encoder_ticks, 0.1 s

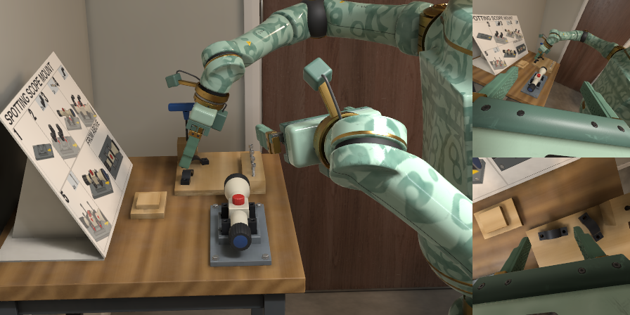R joints 97 50 -99 99 -134 82 38, 574 -276 69, 36 -5 -93, -13 -99 0, 76. L joints 20 63 18 113 -68 90 -67, 396 285 327, 19 -96 -18, -97 -21 10, 110. Torso joints 319. Base. Camera 510 1241 666, -2 -93 -37, -100 3 -1
3156,2617,917,3174,522,2983,2480,76,2278,2768,2254,3337,1272,3069,1287,110,319,0,0,2048

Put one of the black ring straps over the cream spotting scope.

3128,2611,915,3164,509,2958,2494,76,2278,2768,2254,3336,1272,3069,1287,110,319,0,0,2048
